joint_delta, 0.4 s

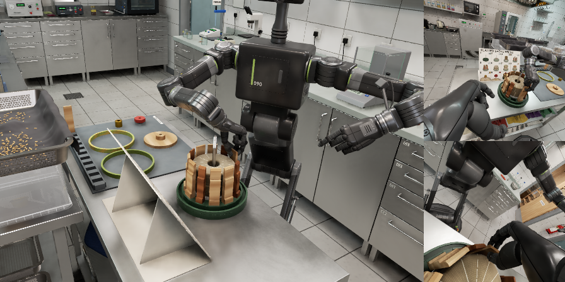R joints 72 18 -68 78 110 -92 -87, 419 10 163, 4 16 -99, -81 58 6, 8, tips 15 35 125, 24 57 126, 6 59 125, -10 43 56, -22 42 51. L joints 82 75 -74 87 137 -72 -8, 432 317 292, -35 -62 -70, -87 49 0, 43, tips 15 -7 124, 15 -86 125, 6 -44 74, -10 -40 66, -22 -39 59. Torso joints 369. Base. Camera 1432 389 741, -81 -37 -45, -44 90 5

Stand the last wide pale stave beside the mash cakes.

R514609526640519553659514t500493500i500509499m500507500r500498504l500498505 L500501500503499502502499t500500500i500500500m500500500r500500500l500500500 B500500500
